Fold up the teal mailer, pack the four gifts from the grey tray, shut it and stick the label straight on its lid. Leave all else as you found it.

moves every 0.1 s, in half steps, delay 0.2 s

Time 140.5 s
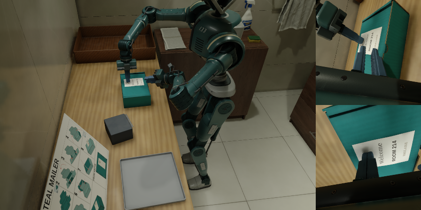C541 R457732564504598479598500518000e488659641 L484724553416537541543590507013e530678458

R539508509 L491494415
R524518505 L489496425
R508520501 L490496442
R500514500 L495498470
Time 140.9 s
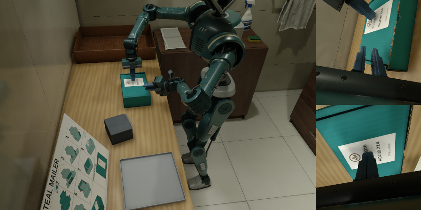C541 R465731566503598479598500518000e489658645 L483722535416537541543590507013e546670446

R500506500 L497500490
R504492501
R514484503
R535484505
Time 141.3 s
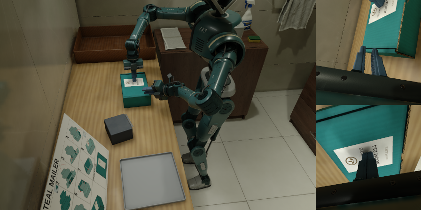C541 R466733566503598479598500518000e489659645 L482722529416536541543590507013e550668444

R548494508
R541508510e503490514
R526516506e503498510
R510520502
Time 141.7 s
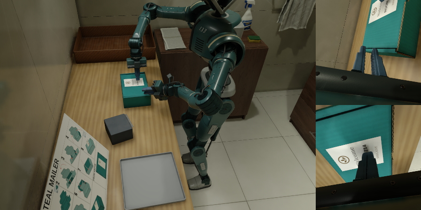C541 R474730567504598479598500518000e490657649 L482722529416537541543590507013e550668444

R504518500
R500510500
hold
hold
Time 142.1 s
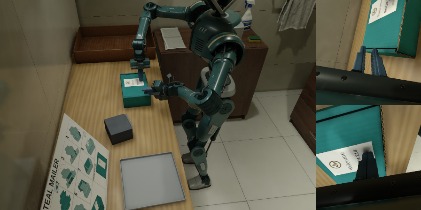C541 R476733568503598479598500518000e490657649 L482722529416536541543590507013e550668444

R500500500 L495496491500500500540
R499486502500500500540 L489490479500500500540
R500464506502500501540 L483482461500500500540
R496444516502500501540 L479476451500500500538
R491440539503500499540 L476476446
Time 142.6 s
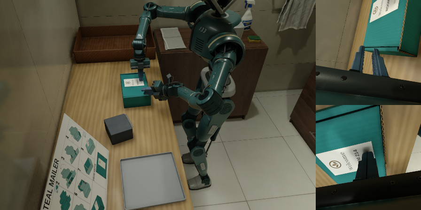C541 R476731568504598479598500518008e490656650 L480721526416536541543590507026e554666442

R484444562504500500538 L478476446
R481448581506500500500 L482480459
R479450591508498501500 L488486470
R479452593508498501500e534470561 L493494484
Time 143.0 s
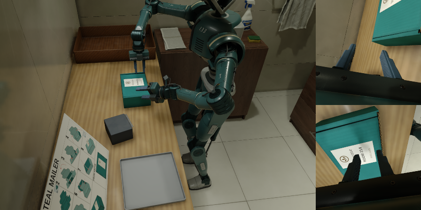C541 R474720575503598481598500518040e492651656 L476716517416537541543590507058e561663439

R477452592508500501500
R478454590508500501500
R479456586508500501500
R484466567506500500500
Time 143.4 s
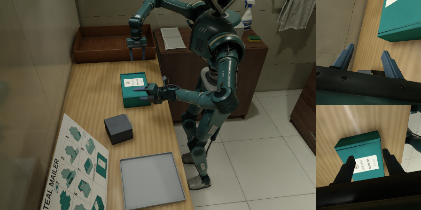C541 R469710594503599486598500518060e499645669 L474714513416536541543590507060e564661439

R489476545504500501500
R494490521504500501500
R497496507
hold
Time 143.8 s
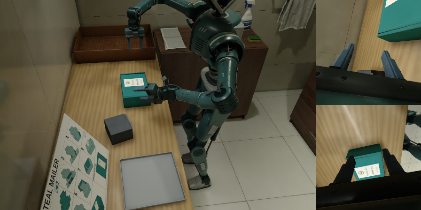C541 R466702609502600490598500518060e506643678 L475715513416536541543590507060e563661439

hold
hold
hold
hold
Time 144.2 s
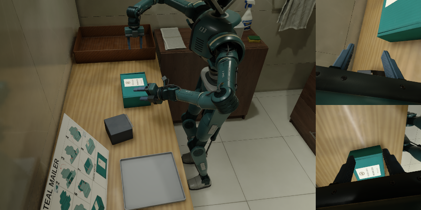C541 R466702610501600491598500518060e505643677 L475715513416536541543590507060e563661439

hold
hold
hold
hold
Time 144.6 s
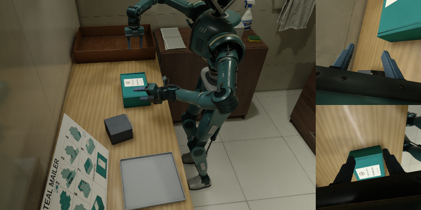C541 R466702609501600491598500518060e505643677 L475715513416536541543590507060e563661439

hold
hold
hold
hold
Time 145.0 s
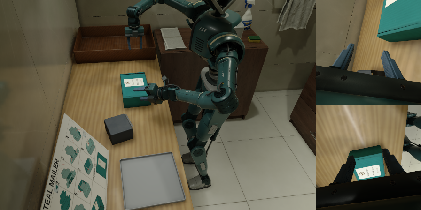C541 R466702609501600491598500518060e505643677 L475715513416536541543590507060e563661439

done
